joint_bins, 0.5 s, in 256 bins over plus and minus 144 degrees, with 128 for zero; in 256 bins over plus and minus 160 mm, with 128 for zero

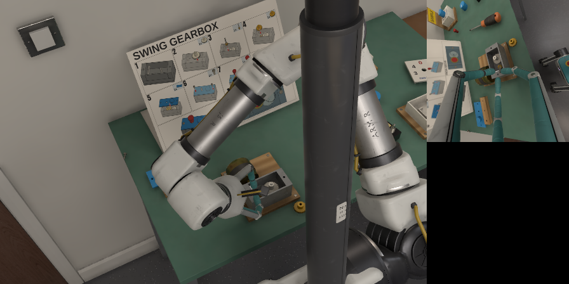R joints 146 4 -110 121 -68 94 156, 370 -57 110, 33 -53 -78, -46 63 -62, 17, tips 0 -15 199, 13 7 200, -13 8 199. Torso joints 219. Base. Camera -141 218 1055, 57 -22 -79, -44 -89 -7

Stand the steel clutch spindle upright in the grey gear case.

128 127 127 128 128 127 128 24 128 128 128 128 128 128 128 128 128 128 128 128 128
